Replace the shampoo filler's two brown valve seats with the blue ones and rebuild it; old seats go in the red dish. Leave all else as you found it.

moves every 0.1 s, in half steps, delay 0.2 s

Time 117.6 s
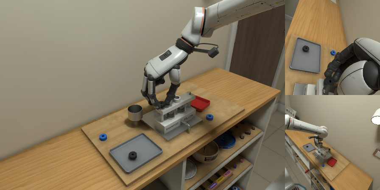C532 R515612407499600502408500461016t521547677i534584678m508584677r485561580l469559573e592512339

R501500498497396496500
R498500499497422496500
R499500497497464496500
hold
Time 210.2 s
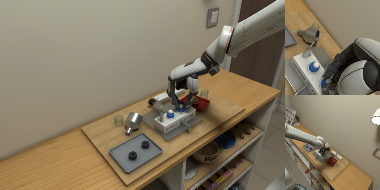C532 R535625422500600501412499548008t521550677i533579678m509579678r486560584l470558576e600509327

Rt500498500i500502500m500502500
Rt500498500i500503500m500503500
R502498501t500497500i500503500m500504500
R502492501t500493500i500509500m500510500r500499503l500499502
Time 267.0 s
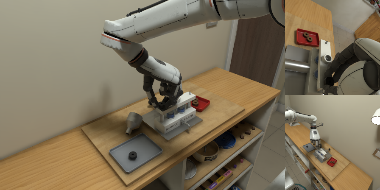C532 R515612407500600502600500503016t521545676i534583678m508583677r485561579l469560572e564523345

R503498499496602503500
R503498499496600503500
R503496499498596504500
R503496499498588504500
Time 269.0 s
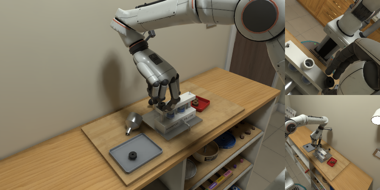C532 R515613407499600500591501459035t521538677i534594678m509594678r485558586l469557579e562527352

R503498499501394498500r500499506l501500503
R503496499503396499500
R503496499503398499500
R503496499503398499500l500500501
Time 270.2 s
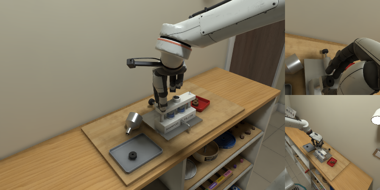C532 R515613406501600500478501597033t521539677i534594678m509594678r486557593l469556584e603509318

R502498501500462504500
R503496499498466504500
R504498500499466502500
R502500501501466503500
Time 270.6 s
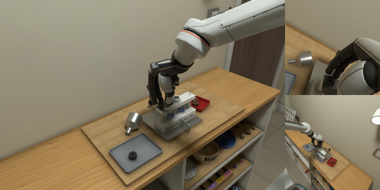C532 R515613406501600500450500587033t521539677i534594678m509594678r486557593l469556584e606509316

R502498501501466503500
R502498501499466502500
R502498501499466502500
R502500501499466502500
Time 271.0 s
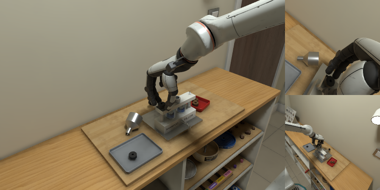C532 R515612406501600501429500571033t521539677i534594678m509594678r486557593l469556584e606509316

R502498501499466502500
R500498500499466502500
R502498501499462502500
R502498501499454502500
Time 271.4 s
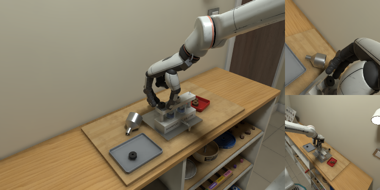C532 R515612407501600501413500550033t521539677i534594678m509594678r486557593l469556584e603508318

R502498501499448502500
R502500501497446501500
R502500501498436499500
R502500501498422499500
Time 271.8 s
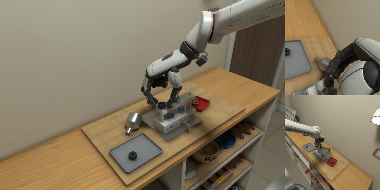C532 R515612407500600501401500510033t521539677i534594678m509594678r486557593l469556584e599509326

R502500501498412499500
R502500501496406498500
R503500499496402498500
R503502499496402498500
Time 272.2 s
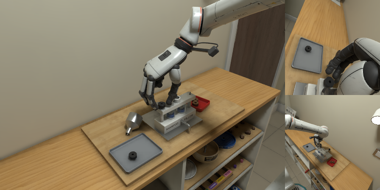C532 R515612407499600502411500455033t521539677i534594678m509594678r486557593l469556584e589513343

R503502499497414496500
R502502501497452496500
R501500498497486496500
R503498499
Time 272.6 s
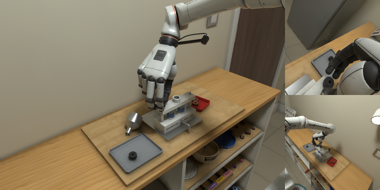C532 R515612407498600501457500410033t521539677i534594678m509594678r486557593l469556584e579521355

hold
Rt500504500i500495500m500495500
R504498497501502498500t500505500i500494500m500494500
Ri500494500m500494500
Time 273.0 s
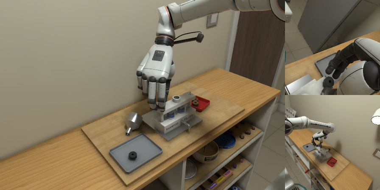C532 R515613407500600500460500409032t521540677i534593678m509593678r486557593l469556584e578521356

R503498499500502500500t500504500i499494500m500494500
R503498499500504500500t500501500i500494500m500494500
Rt500499500i500494500m500499500
R503498499500502500500t500503499i500498499m500497498
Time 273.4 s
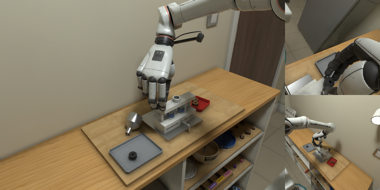C532 R515612407500600500458500409021t521544677i534586679m509587679r486557593l469556584e579521355

Rt501511497i499497498m499495497r500500498l501500498
R504500500500504500500t502516496i498495498m499492497r500500496l501501496
R503498499500506500500t501514496r500500496
R503498499500520500500t502512497i499494498r500500496l501501496
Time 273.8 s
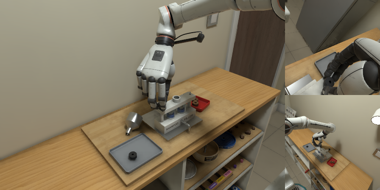C532 R515613407501600500456500410018t521545676i534584678m509585678r486557592l469556583e579521355

R503498499500556500500r500500496l501501497
R503498499502588501500t502514497i499493498m500493497r500501496l501501497
R504498497502600501500t502516496i498492498m500492497r500501496l500501497
R504498497503602504500t502518495i498492497m500491496r500501496l500501497
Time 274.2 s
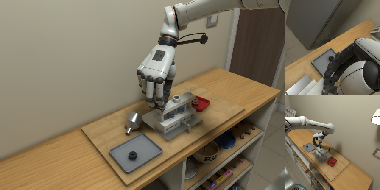C532 R515613407502600500432501427017t521546676i534583678m509585678r486557587l470557578e585516349

R504498497503594504500i498491497r500501496l500501497
R504498497504586502500r500501496l500501497
R503498499504574502500r500501497
R503498499504558502500
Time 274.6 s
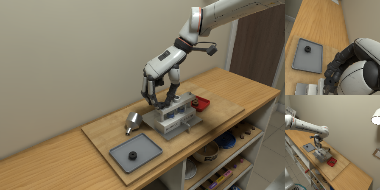C532 R515613407501600498400501492016t521546676i534583678m509585678r486558582l469559574e596510330

R503498499504552500500r499502499
R503500499503550499500
R503500499503546499500
R503498499503538499500
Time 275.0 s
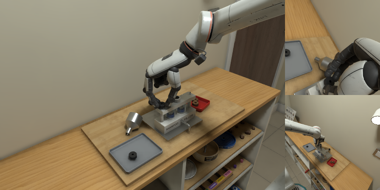C532 R515613407500600499407501537016t521547676i534584678m509585678r486560580l469559573e602509320

R503498499503536499500
R503500499503534499500
R503500499501534498500
R503500499501536498500
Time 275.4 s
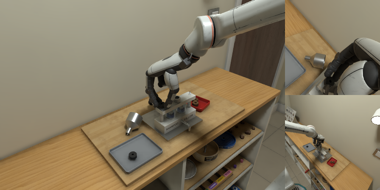C532 R515612407500600500424500565016t521547676i534584678m509585678r485560580l469559573e605509316

R504500500501534498500
R504500500500536500500
R504500500500538500500
R504500500501536498500
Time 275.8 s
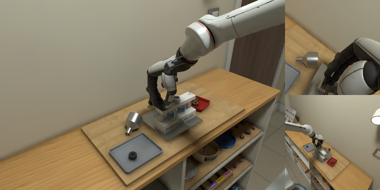C532 R515612406500600500445500583016t522547676i534584678m509585678r485560580l469559573e606509315

R504500500501536498500
R504500500501542498500
R504500500501556498500
R504500500501570498500
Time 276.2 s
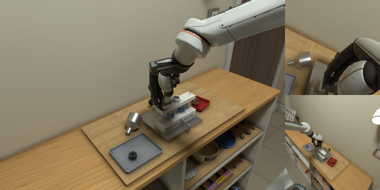C532 R515612406499600500471500596016t522547676i534584678m509585678r485560580l469559573e605509317

R504500502499580497500
R504500502499588497500
R504498500499594497500
R504498500499600497500
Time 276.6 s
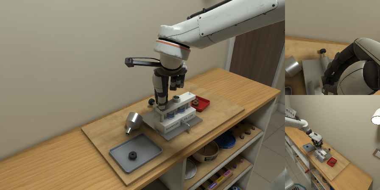C532 R515612406499600500522500598016t522546676i534584678m509584678r485560580l469559573e593509324

R504500500498602499500
R504498500498602499500
R504498500496600498500
R504500500496602500500t500518494m500493497r500501499
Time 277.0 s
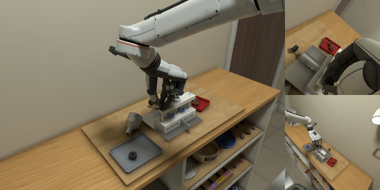C532 R515612407499600502584500555017t522546677i534583678m509584678r485560580l469559573e573516336

R504498500497602501500
R503498499497602501500
R503498499497602501500
R503498499496602503500
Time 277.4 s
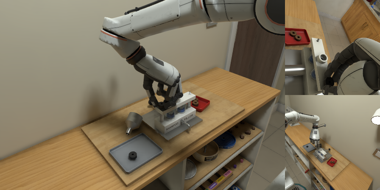C532 R515613407501600502598500480017t521545676i534583678m509584678r486561580l469560573e562526349

R503498499496600503500
R504498500498596504500
R503496499498586504500
R503496499497552505500
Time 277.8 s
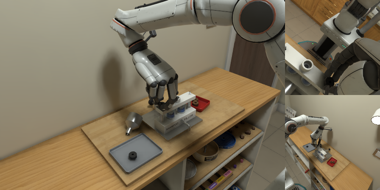C532 R515613407502600501556500417017t520545676i534582678m509584678r486561579l469560573e564530359

hold
hold
hold
R503498499501498503500t502509498i499496499m500496499
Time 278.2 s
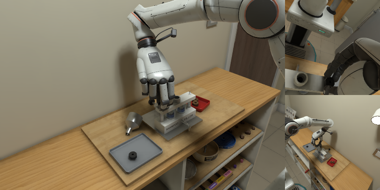C532 R515613407501600500527500404017t520545676i534582678m509584678r486561579l469560573e567529360

R503498499501496503500t500499500i500499500m500499500
R503498499501494503500i500501500m500501500
R502498501499486502500t500499500i500502500m500502500
R502500501499456502500t500499500i500503500m500503500
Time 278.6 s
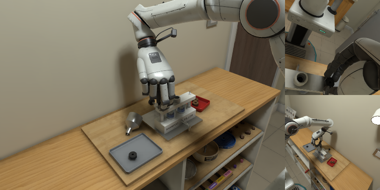C532 R515613406501600500529500404019t520543677i534583678m509584678r486561579l469560573e567528360

R501500498500424500500t500498500i500503500m500503500
R501500498500408500500t501493500i500509500m500508500r500498505l501498503
R501498498500400500500t501493500l500498504
R503498499501396498500t501497500r500496506l501497508
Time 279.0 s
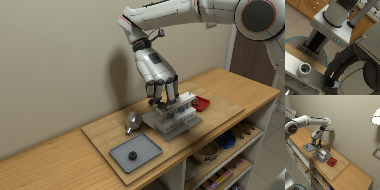C532 R515613407500600500571500429027t520540677i534588678m509589678r486560580l469559573e562529357

R503498499501396498500t501502500m500501500r500498507l501499504
R503498499501394498500r500499506
R503498499503396499500r500500506l500500502
R501496498502398501500r500500503
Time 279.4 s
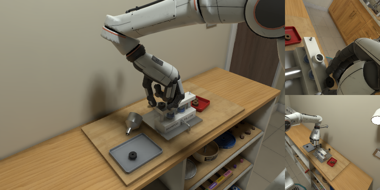C532 R515613407500600500599500511034t521539677i534593678m509594678r486557590l469557580e564522345

R501496498500398500500r500500503l500500502
R503496499500396500500l501500502
R503498499502394501500l501500502
R503498499501396503500
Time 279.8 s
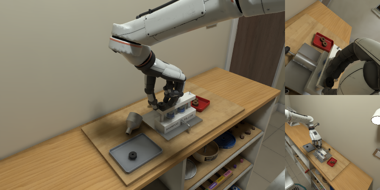C532 R515613407501600499562500578034t521539677i534593678m509594678r486557594l469556583e579513332

R504498497501400503500l501499502
R504496497501408503500
R502496496500422504500
R501498498500430504500
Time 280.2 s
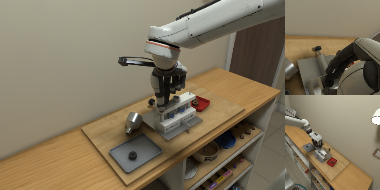C532 R515613406502600500495501600034t521539677i534593678m509594678r486557594l470555585e598509321

R500498500500440504500
R502496501500454504500
R502496501501462503500
R502496501501466503500
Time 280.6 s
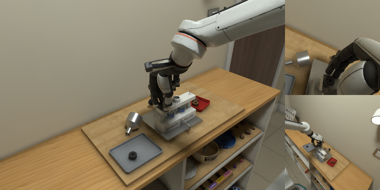C532 R515613406502600499458501591034t521539677i534593678m509594678r486557594l470555585e605509317

R502496501500466504500
R502498501498466504500
R502498501499466502500
R500498500499466502500
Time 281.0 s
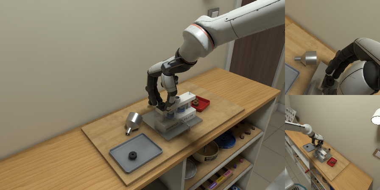C532 R515613406501600500433501574034t521539677i534593678m509594678r486557594l470555585e606509316

R500498500499466502500
R502498501499466502500
R502496501501468503500
R502498501499466502500
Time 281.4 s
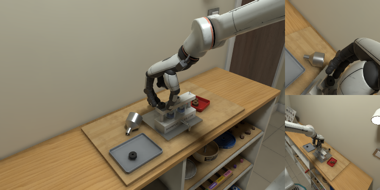C532 R515613406501600500416501554034t521539677i534593678m509594678r486557594l470555585e604509317

R502500501497460501500
R501498503499452502500
R500498500499448502500
R500498500499444502500
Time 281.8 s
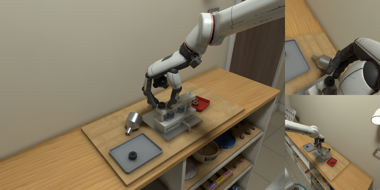C532 R515613407501600501403501524034t521539677i534593678m509594678r486557594l470555585e601509322

R502498501497434501500
R502500501497422501500
R502500501498412499500
R502500501496404498500
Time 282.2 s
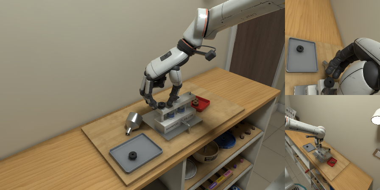C532 R515613406500600502405500470034t521539677i534593678m509594678r486557594l470555585e594511334

R504500502496400498500
R504502502497402496500
R503500499497422496500
R500500500496460495500
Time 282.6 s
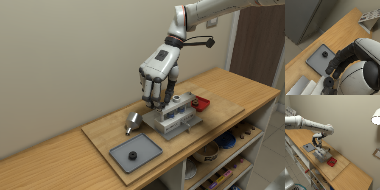C532 R515612407499600502444501417034t521539677i534593678m509594678r486557594l470555585e583518352

hold
R503500499499500497500
hold
hold
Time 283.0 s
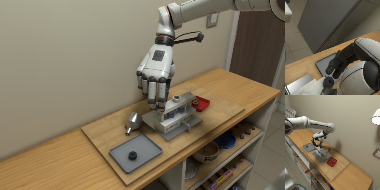C532 R515613407500600500459500409034t521539677i534593678m509594678r486557594l470555585e579521356

R503500499t500505500i500494500m500494500
R503500499500502500500
Rt500505500i500494500m500494500
R503498499500502500500t500504500i500494500m500494500
R503498499500502500500t500501500i500494500m500494500
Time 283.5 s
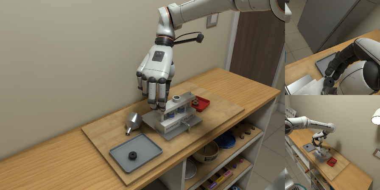C532 R515613407500600500458500409023t521543677i534588678m509588678r486557594l470555585e579521356

R503498499500504500500t500499500i500494500m500499500
Rt500504499i499498499m500497498
R503500499500502500500t501512497i499496498m499494497r500501497l500501497
R503500499500504500500t501516496i498494498m499492497r500500496l501500496
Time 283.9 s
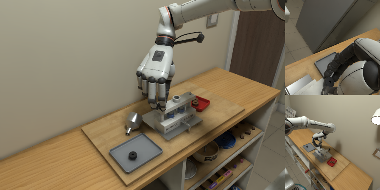C532 R515613407500600500456500410019t521544677i534584679m509585678r486557594l470555585e579521355

R503498499500514500500i499494498r500500496l501501496
R503498499502550501500i499493498r500500496l501501496
R503498499502584501500r500500496l501501496
R504498497502600501500t502514496m500493497r500501496
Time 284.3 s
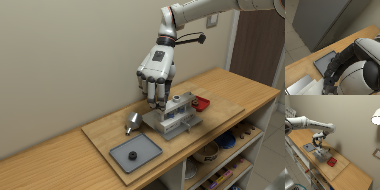C532 R515613407501600500434501425017t521546676i534583678m509584678r486557588l470557579e582519353

R503498499502602501500t503516495i498492497r500501496l500501497
R503498499504594502500t503518495i498491497m500491496r500501496l500501497
R504498497504586502500r499501496l500501497
R504498497504576502500r499501497l500501497
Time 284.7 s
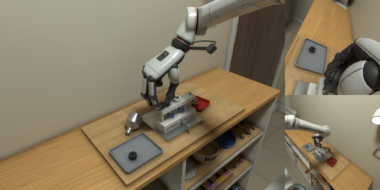C532 R515613407502600499401502489016t521546676i535583678m509584678r486558583l470558575e593511336

R504498497504562502500r499501497
R504498497504552502500
R504498497504550500500r500502499l500501499
R503498499503546499500
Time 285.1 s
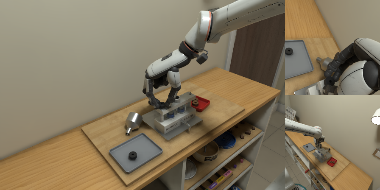C532 R515613407500600499406501535016t521547676i535583678m509585678r486559580l469559573e601509323

R503498499503540499500
R503500499503536499500i497490496r499502499
R503500499503534499500
R503498499501534498500
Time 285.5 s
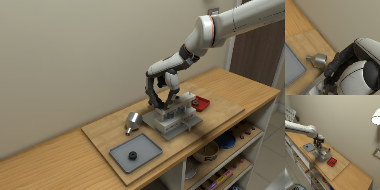C532 R515613407500600499420500560016t522547676i535584678m509585678r486560580l469560572e604509317

R503500499501534498500
R503500499501534498500
R503498499501536498500
R503500499500536500500
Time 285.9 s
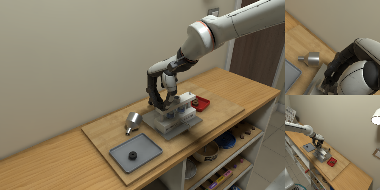C532 R515613406500600500438500578016t522547676i534584678m509585678r485561579l469560572e606509316

R504500500500536500500
R504498500501538498500
R503500499501540498500
R503500499501552498500
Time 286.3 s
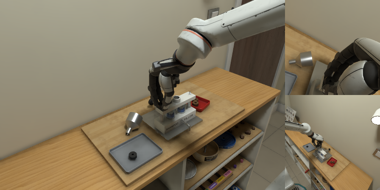C532 R515613406500600500466500594016t522547676i534584678m509584678r485561579l469560572e605509316

R504498502501568498500
R504498502501576498500
R504498502501586498500
R504498502499596497500t500518495
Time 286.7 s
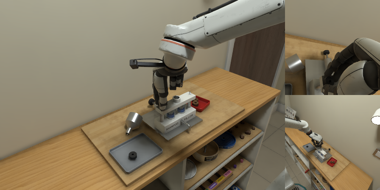C532 R515613406499600500518500598016t523546677i534584678m509584678r485561579l469560572e598509322

R502498501498598499500
R504498500498600499500
R504498500498602499500
R504498500496604498500
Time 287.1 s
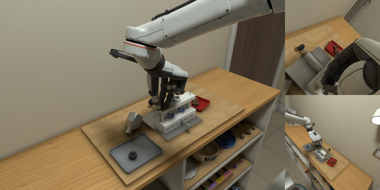C532 R515613407499600501581500559017t522546677i534583678m509584678r485561579l469560572e579513332

R504498500496604498500
R503498499498602499500
R503498499497604501500
R504498500496604503500
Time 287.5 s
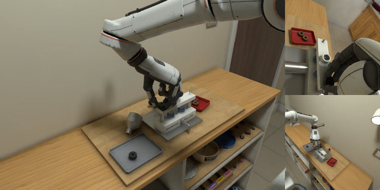C532 R515613407501600502600499494017t522545677i534583678m509583678r485561579l469560572e564523345

R504498500496600503500
R503498499497600501500t501519494i498491497m500493497
R503496499498594504500
R504496500498588504500
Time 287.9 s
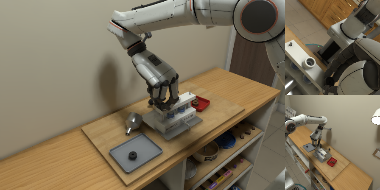C532 R515613407502600501559500419016t521546677i534583678m509584678r485561579l469560572e562530357

R503496499498560504500
R503496499
hold
hold
